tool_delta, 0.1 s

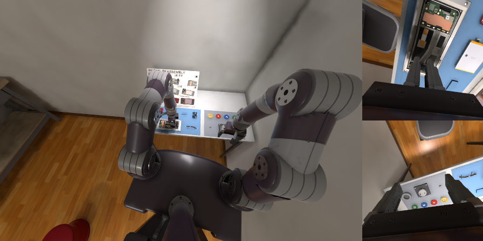R 271 649 261, 0 100 0, -97 0 25, 94. L -66 834 453, 0 100 0, -2 0 100, 16. Base. Camera 894, 0 87 49, 100 0 0

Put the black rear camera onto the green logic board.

R499500500 L530499495501500462500 B500500500
